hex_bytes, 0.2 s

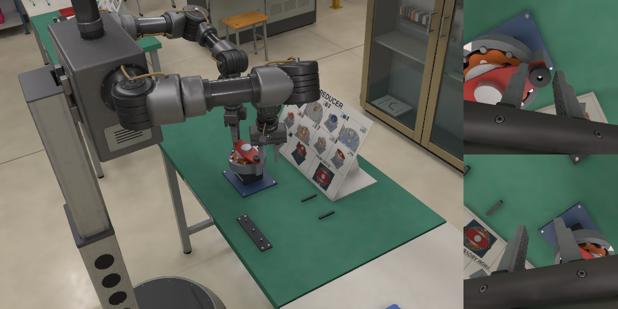R 34 924 1227, 0 100 0, -100 0 -4, 35. L -74 968 1442, 0 100 0, 18 0 98, 33. Base. Camera 1116, -5 59 81, 100 9 0

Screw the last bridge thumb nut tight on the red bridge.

800800800800800800AF97FA8027FE804803761FFC800800800
